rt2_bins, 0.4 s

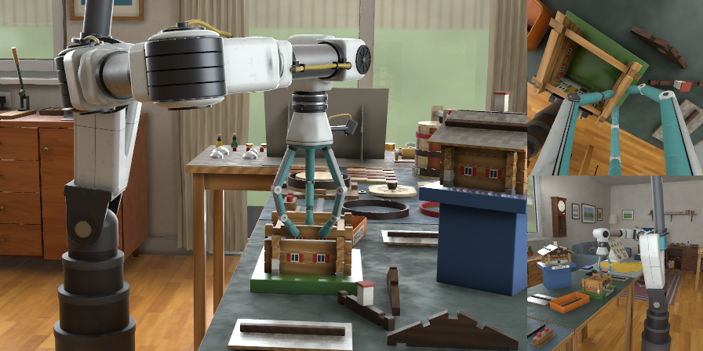R 434 -204 104, 1 2 -100, -1 -100 -2, 27, tips 0 -7 200, 22 14 200, -23 13 199. Base. Camera 432 -1606 425, -5 99 -16, 100 6 1

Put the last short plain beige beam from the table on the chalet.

0 128 128 125 128 128 128 238 128 128 128 128 128 128 128 128 128 128 128 128
